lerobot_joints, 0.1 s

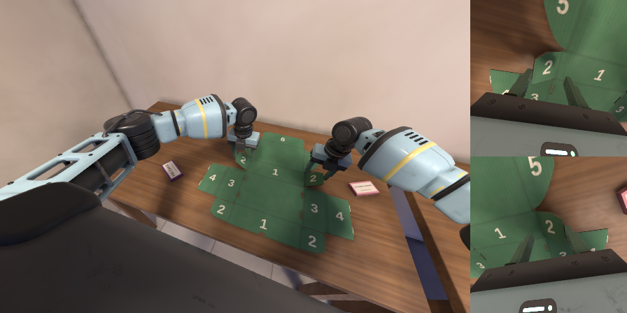R joints 100 22 -83 67 81 -83 44, 605 -142 61, 0 7 -100, 0 -100 -7, 62. L joints 99 23 -83 70 79 -85 47, 595 143 60, 0 -5 -100, 2 -100 5, 63. Torso joints 434. Base. Head 20 48. Camera 172 27 543, 63 23 -74, 34 -94 0
{"right_j1.pos": 99.8, "right_j2.pos": 22.4, "right_j3.pos": -83.5, "right_j4.pos": 67.1, "right_j5.pos": 80.8, "right_j6.pos": -83.1, "right_j7.pos": 44.4, "right_grip.pos": 57, "left_j1.pos": 99.2, "left_j2.pos": 23.2, "left_j3.pos": -83.1, "left_j4.pos": 70.1, "left_j5.pos": 79.3, "left_j6.pos": -84.6, "left_j7.pos": 47.3, "left_grip.pos": 57, "t1.pos": 433.7, "forward.pos": 0.0, "left.pos": 0.0, "turn_left.pos": 0.0, "pan.pos": 20.0, "tilt.pos": 47.9}

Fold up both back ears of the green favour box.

{"right_j1.pos": 99.0, "right_j2.pos": 22.3, "right_j3.pos": -78.8, "right_j4.pos": 67.5, "right_j5.pos": 85.3, "right_j6.pos": -81.2, "right_j7.pos": 42.9, "right_grip.pos": 55, "left_j1.pos": 98.2, "left_j2.pos": 23.4, "left_j3.pos": -78.5, "left_j4.pos": 71.1, "left_j5.pos": 83.3, "left_j6.pos": -81.9, "left_j7.pos": 46.2, "left_grip.pos": 54, "t1.pos": 433.1, "forward.pos": -0.1, "left.pos": 0.2, "turn_left.pos": 0.0, "pan.pos": 20.0, "tilt.pos": 47.9}
